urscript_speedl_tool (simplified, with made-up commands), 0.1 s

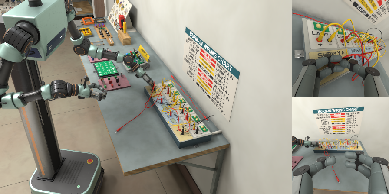R -208 874 1250, 86 33 39, 41 0 -91, 18, tips 0 -18 130, 12 17 131, -12 17 130. L 49 1109 1660, 70 58 -41, -5 -54 -84, 0, tips 0 7 130, 12 -5 131, -12 2 129. Base. Camera 1197, 0 59 81, 100 0 0

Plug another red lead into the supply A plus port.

right: speedl(in_tool([0.000, -0.002, -0.010, 0.00, 0.00, 0.00]), a=5)
right: rq_move(219)
right: set_thumb([0.000, 0.000, 0.000])
right: set_index([0.000, 0.000, 0.000])
right: set_middle([0.000, 0.000, 0.000])
left: speedl(in_tool([-0.022, -0.019, 0.016, 0.00, 0.00, 0.00]), a=5)
left: rq_move(254)
left: set_thumb([0.000, 0.000, 0.000])
left: set_index([0.000, 0.000, 0.000])
left: set_middle([0.000, 0.000, 0.000])
set_base([0.000, 0.000, 0.00])
